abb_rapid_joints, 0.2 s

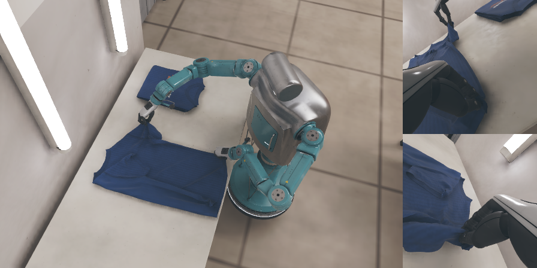R joints 58 53 -41 87 51 -57 19, 640 -367 92, 15 2 -99, 98 9 15, 0, tips 15 37 125, 21 51 126, 7 51 125. L joints 81 32 -95 127 42 -58 62, 371 -15 46, -14 -14 -98, -70 72 0, 0, tips 15 -35 125, 21 -50 125, 8 -49 125. Torso joints 250. Base. Camera 1016 774 1726, -31 -47 -83, -87 49 4
T_ROB_R: MoveAbsJ [57.7,52.8,-41.2,86.9,51.5,-56.7,18.8], vmax, fine, tool0;
T_ROB_R: g_MoveTo 0.0;
T_ROB_R: Set_thumb [15.2,36.9,125.5];
T_ROB_R: Set_index [21.2,50.6,125.7];
T_ROB_R: Set_middle [7.4,51.5,124.8];
T_ROB_L: MoveAbsJ [80.8,31.8,-95.1,126.7,42.1,-57.9,62.1], vmax, fine, tool0;
T_ROB_L: g_MoveTo 0.0;
T_ROB_L: Set_thumb [15.0,-35.1,124.8];
T_ROB_L: Set_index [21.3,-49.6,125.4];
T_ROB_L: Set_middle [8.1,-49.4,124.5];
Set_torso [250.3];
Set_base [0.0,0.0,0.0];

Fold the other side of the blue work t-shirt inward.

T_ROB_R: MoveAbsJ [59.0,51.3,-41.2,86.6,49.5,-57.0,20.0], vmax, fine, tool0;
T_ROB_R: Set_thumb [20.4,79.0,102.7];
T_ROB_R: Set_index [18.1,23.1,110.8];
T_ROB_R: Set_middle [5.0,40.2,118.8];
T_ROB_L: MoveAbsJ [81.0,33.6,-94.4,126.1,45.5,-54.7,60.5], vmax, fine, tool0;
T_ROB_L: Set_thumb [20.4,-75.9,103.1];
T_ROB_L: Set_index [17.9,-23.5,110.7];
T_ROB_L: Set_middle [4.7,-38.4,118.4];
